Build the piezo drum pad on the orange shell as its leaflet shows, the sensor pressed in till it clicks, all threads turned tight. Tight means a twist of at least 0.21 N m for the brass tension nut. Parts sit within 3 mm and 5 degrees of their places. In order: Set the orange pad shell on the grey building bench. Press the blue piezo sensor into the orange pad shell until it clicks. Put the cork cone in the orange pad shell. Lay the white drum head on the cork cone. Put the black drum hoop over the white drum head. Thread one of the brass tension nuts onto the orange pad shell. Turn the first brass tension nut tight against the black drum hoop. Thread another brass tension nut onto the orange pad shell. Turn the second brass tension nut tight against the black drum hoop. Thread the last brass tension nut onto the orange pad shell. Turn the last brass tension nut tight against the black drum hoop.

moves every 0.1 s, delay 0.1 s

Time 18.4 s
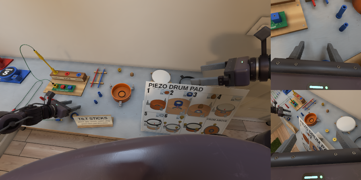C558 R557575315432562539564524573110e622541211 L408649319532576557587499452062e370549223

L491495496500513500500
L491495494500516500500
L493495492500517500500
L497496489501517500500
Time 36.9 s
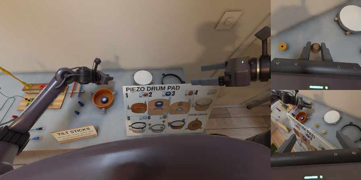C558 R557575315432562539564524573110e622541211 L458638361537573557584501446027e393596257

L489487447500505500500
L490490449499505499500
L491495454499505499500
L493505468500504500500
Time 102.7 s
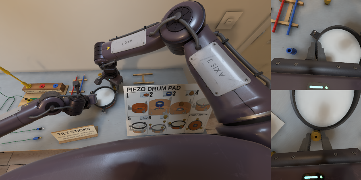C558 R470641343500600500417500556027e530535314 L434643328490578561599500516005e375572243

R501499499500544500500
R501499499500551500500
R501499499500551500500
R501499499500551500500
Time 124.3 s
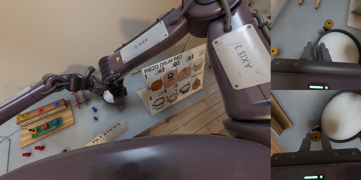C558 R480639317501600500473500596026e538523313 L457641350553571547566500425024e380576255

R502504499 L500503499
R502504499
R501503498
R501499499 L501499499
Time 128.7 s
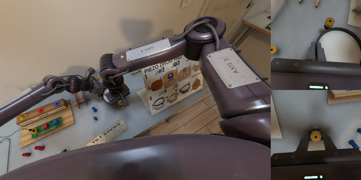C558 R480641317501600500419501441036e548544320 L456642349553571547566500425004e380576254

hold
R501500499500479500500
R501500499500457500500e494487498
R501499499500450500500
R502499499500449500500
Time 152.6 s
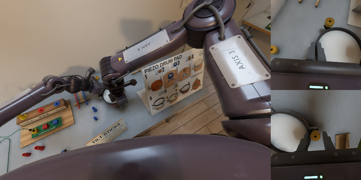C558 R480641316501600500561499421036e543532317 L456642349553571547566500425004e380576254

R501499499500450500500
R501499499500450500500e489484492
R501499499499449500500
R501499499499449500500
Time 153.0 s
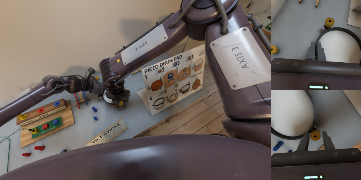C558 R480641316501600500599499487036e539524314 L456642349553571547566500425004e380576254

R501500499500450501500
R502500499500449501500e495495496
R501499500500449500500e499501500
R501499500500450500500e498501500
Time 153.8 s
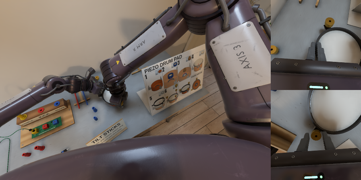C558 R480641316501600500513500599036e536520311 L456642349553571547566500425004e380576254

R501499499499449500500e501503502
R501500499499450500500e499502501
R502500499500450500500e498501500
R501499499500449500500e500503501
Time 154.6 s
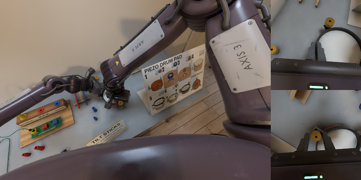C558 R480641316501600500401501516036e534517309 L456642349553571547566500425004e380576254

R502499499500481500500
R502499499500494500500
hold
R501500499500500500476
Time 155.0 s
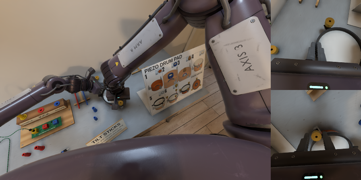C558 R480641316501600500400501491036e532515307 L456642349553571547566500425004e380576254

hold
hold
R501499499
hold
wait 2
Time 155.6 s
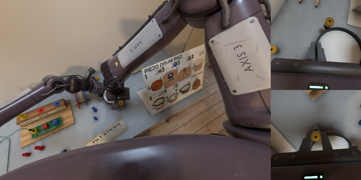C558 R480641316501600500400501491027e532515307 L457642349553571547566500425004e380576254

hold
R501499499500523500500
R501499499500547500500
R501499499500554501500
R502499499500554501500
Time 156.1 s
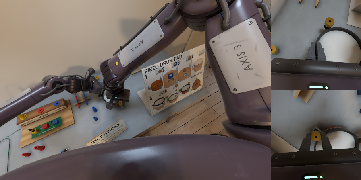C558 R480641316501600500403501526027e534518310 L457642349553571547566500425004e380576254

R501499499500553500500
R501499499501553500500
R501499499501554500500
R501499499501554500500
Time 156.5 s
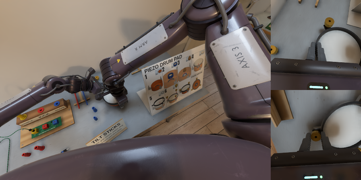C558 R480641316501600500454500589027e539525314 L457642348553571547566500425004e380576254

R501499499501554501500
R502499498501554501500
R502499498501554500500
R501499498500554500500e503513503
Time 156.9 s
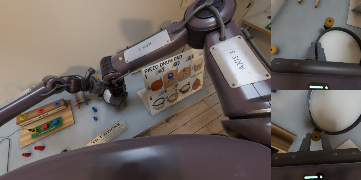C558 R480641316500600500535500594027e544533318 L457642348553571547566500425004e380576254

R501499498500554500500
R501499498500554500500
R501499498500554500500
R501499498500554500500e501508501
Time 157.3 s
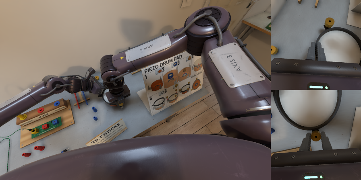C558 R480641316500600500593500537027e547540319 L457642348553571547566500425004e380576254

R501498498500554500500e499502500
R501498498500554500500e499501500
R501499499500554500500e499500500
R501499499501554500500e499499500
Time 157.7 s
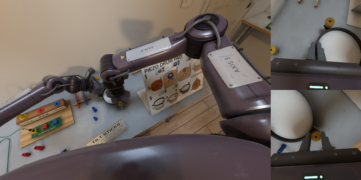C558 R480641316501600500590500457027e547542320 L457642348553571547566500425004e380576254

R502498499501554500500e500500500
R501498499501554500500e499501500
R501498499501555500500e499500500
R501498500501554500500e499499500
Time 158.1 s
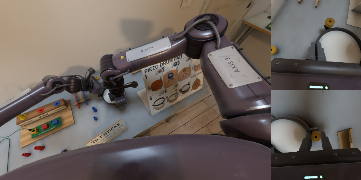C558 R480641316501600500520500402027e547542319 L457642349553571547566500425004e380576254

R502498500501548500500e500499500
R502498500501543500500
R501499500500541501500e501499500
R501499500500539501500
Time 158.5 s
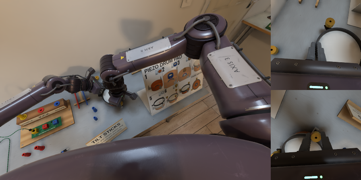C558 R480641316501600500458501409027e547543320 L456642349553571547566500425004e380576254

R501499499501531500500e499502500
R501499500501522500500
R501499500500512500500
R501499500500505500500
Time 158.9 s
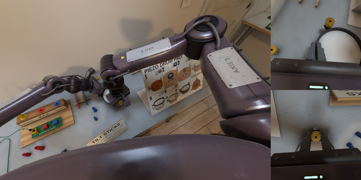C558 R480641316500600500422500438025e548543320 L456642349553571547566500425004e380576254

hold
hold
R502499500501501500515 L501499498499500500516
hold
hold
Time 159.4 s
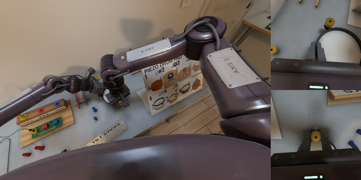C558 R480641316500600500420500441025e548544320 L456642349553571547566500425004e380576254

hold
hold
R501499499
L501498500
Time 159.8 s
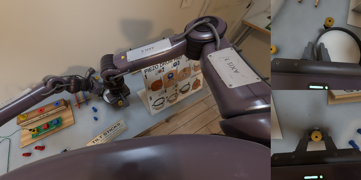C558 R480641316501600500419501441040e548544320 L456642349553571546566500425020e380576254

hold
hold
hold
R501485499 L501485499
R501470499500500500484e503479498 L500471500500498500528
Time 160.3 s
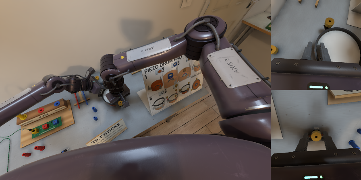C558 R480640316501600500419501441040e548542320 L457642348553571546566499425020e380575254

R502462500500497499500e498464494 L497469502498492500500
R503461501501492497500e494460491 L494475503496486499500
R503475503502488496500e490473492 L492483504496483498500
R503493504503485494500e484482492 L492490504495482498500
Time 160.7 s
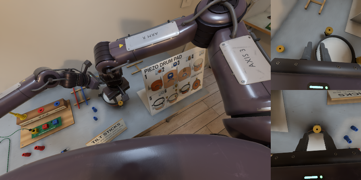C558 R480626317502600501423503437036e548530318 L455630350548572550575497433028e378572254

R503501505503483494500e480482490 L492493505495482498500
R503501505503483494500e482486491 L492492505495482499500
R504501505503483494500e484492493 L492492504495482499500
R504501505503483494500 L493492503495482498500
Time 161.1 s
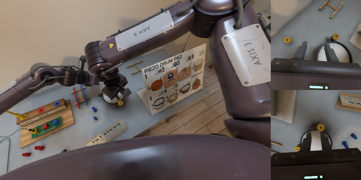C558 R481624319511599507441512420024e541522314 L451626352535575556590490457048e379572255

R504501505503483494500 L492493503495482498500
R504501505503483494500 L492493503495483499500
R503501505503483494500 L492493503495483499500
R503501505504483494500 L492492504495482499500
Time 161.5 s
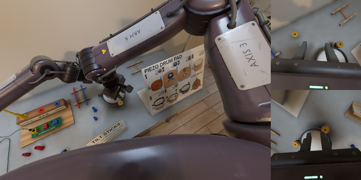C558 R483625322517597515466520408024e535519311 L447623354521579558598485484048e380572259

R503501505504483494500 L491493503495482499500
R502501505503483494500 L492492502495482498500
R502501505503483494500 L492493502495482498500
R503500505503483494500 L492493503495482499500e510491520
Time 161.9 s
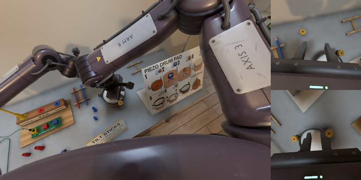C558 R483626324521595525494527404024e530518308 L442620356508583556598483512048e384572266

R503500505503484494500 L493493502495482499500e509482521
R503500506503484494500 L493492502495482499500e509478521
R502501505503483494500 L492492501495482498500e509477519
R502501505503483494500 L492492501495482498500e508473517
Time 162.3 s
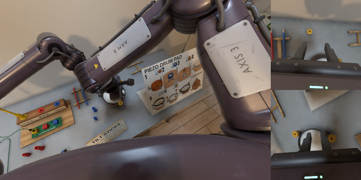C558 R484626327522591535521530407024e526516305 L438618357495586550590482540048e388565275

R502500505503483494500 L493493501495482498500e510466517
R501500505503483495500e499504502 L493492501495482499500e512462517
R502501505503483495500e503508507 L493492501495482499500e514464515
R502501505503483494500e501506504 L493492502495482498500e516467513
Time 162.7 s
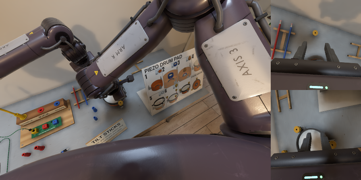C558 R484627330519587544548531418024e524515304 L434614358484590540575484565048e392550282

R501501505504483494500e500505502 L493492501495482498500e517470512
R501500504504483494500e504507505 L493492500495482498500e518473512
R501500504503483494500e506507507 L493492500495482499500e520476511
R501501504503483494500e504503504 L493492501495482499500e522478511
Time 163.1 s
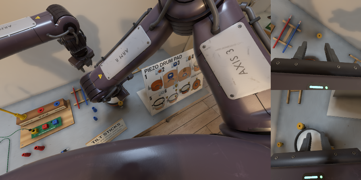C558 R484627333514583553570529435024e525518306 L431611359478593528553488584048e398536286

R502501505503483494500e504502503 L494492501495483498500e522481510
R501500505503483494500e508506506 L495493501495483498500e522485510
R501500504503483494500e508504506 L496498502495482497500e524489511
R501501504503483494500e506501503 L498503504496482496500e524494511
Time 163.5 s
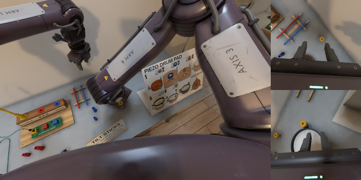C558 R484628335507580560588524458024e528519308 L427608360474596514528494596048e407528290

R501501505503484495500e510504506 L500510506497483495500e522503512
R500500504503484495500e512505507 L503518509497484493500e519514514
R500500504503483494500e510500504 L507530512498485491500
R500501504503483494500 L510540514500485490500
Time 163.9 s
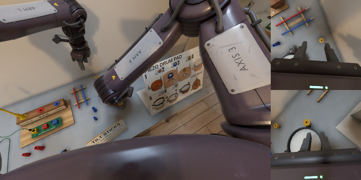C558 R484629337497576564598516486024e532520310 L427615364482598501498499600048e417531296

R500501504503483494500 L511545514501487489500
R501501503503483494500 L511546513501490490500
R501502503503483494500e515502506 L508542509501493493500
R501505503503484495500e516507508 L506536505501496496500
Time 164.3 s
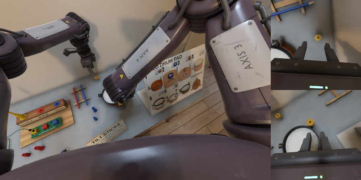C558 R484629340487574566599506513024e537518311 L431635370498600499479501598048e423546300

R501512501502488497500e509510507 L503529501501498499500
R501517500501493498500e505516508 L501523499
R500512499501497499500e502514506 L500513498
Re502507503
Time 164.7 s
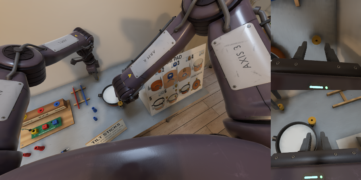C558 R484635340480573565596501528024e539522313 L432647372500600500476500597048e425553301

hold
hold
R501499499
hold
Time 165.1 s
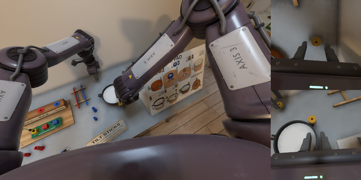C558 R484636340480573566596500529024e539524314 L432648372500600500477500597048e426553301

R500499500
L500499496
hold
hold
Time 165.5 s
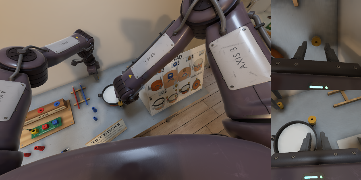C558 R483636341480573566596500529024e539524314 L431648371500600500477500597048e425553301

hold
hold
L500500498
L499502498
L499504497
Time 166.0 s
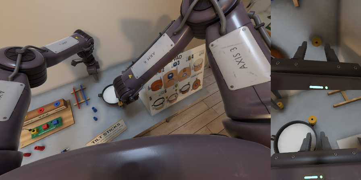C558 R483636341480573566596500529024e539524314 L431648372500600500477500597048e425553301

L499504497
L498504498
L499504498501500499500
L501504498
